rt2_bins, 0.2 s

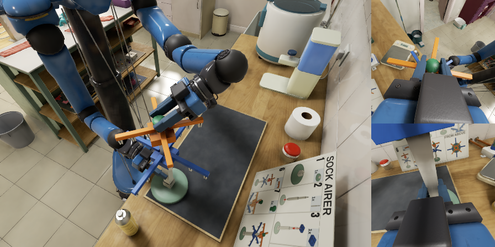R 641 -143 1143, 92 29 -27, 30 -95 0, 26. L 642 -146 1434, -34 -78 -53, -92 40 -1, 35. Base. Camera 947 -328 1832, -48 44 -76, 68 73 0

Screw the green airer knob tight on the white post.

0 128 128 128 128 128 128 218 128 128 128 128 128 138 112 128 128 128
